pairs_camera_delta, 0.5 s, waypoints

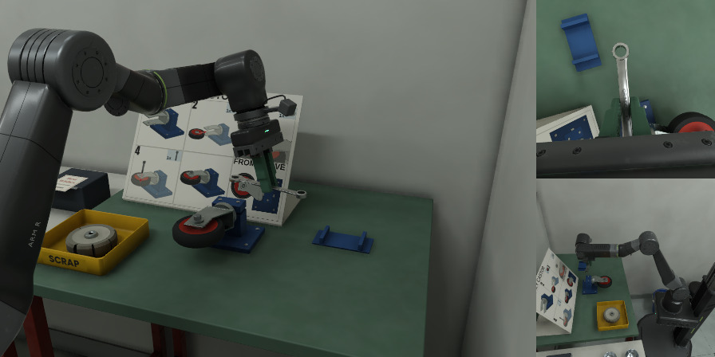R 2 12 975, 23 95 20, -51 29 -81, 12. Base. Camera 518, 0 -92 -38

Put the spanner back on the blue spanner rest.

position x=+150 y=+49 z=+31 rotation rx=+0.3 ry=-8.7 rz=-3.7 grip=-12 | base forward=+0 left=+0 turn_left=+0.0
